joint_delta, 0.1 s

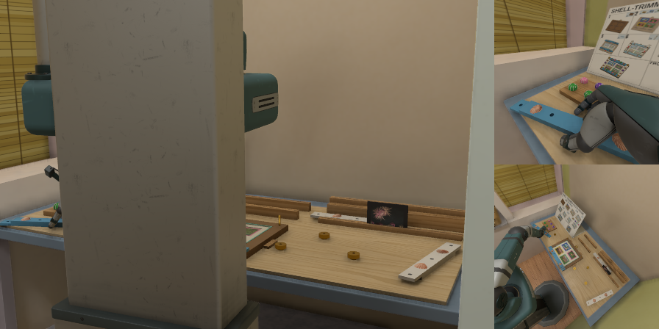R joints -56 96 53 -20 53, 439 624 824, -17 61 -78, 96 28 0, 30, tips 15 16 124, 15 78 126, 7 44 74. Torso joints 847. Base. Camera -751 -404 1259, 91 37 -19, 37 -93 -1

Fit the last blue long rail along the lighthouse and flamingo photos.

R500502498500500498t500503500i500498500m500500500 B500500500
